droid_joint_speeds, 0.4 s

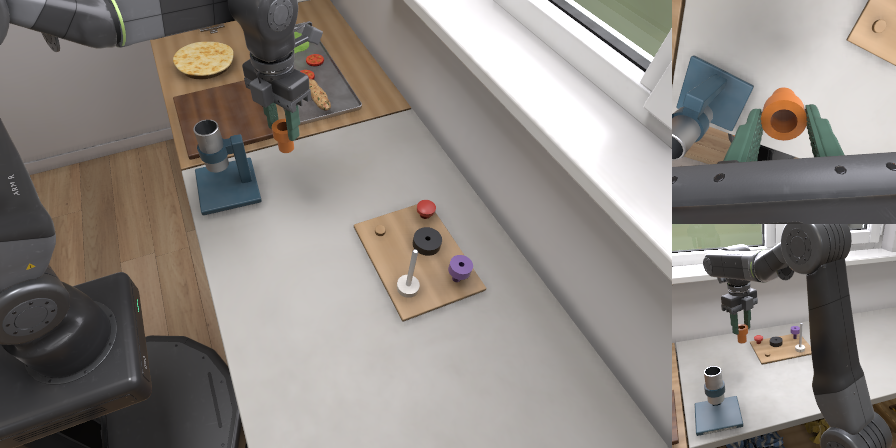R joints -23 27 73 0 79 -6, 544 138 239, 1 0 -100, 49 -87 0, 41. Torso joints 391. Base. Camera 413 -505 792, 20 57 -79, 93 -36 -2

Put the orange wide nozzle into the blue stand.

[-0.48, -0.26, 0.24, -0.01, 0.03, 0.26, 0.72, 0.000, 0.000, 0.000, 0.000]
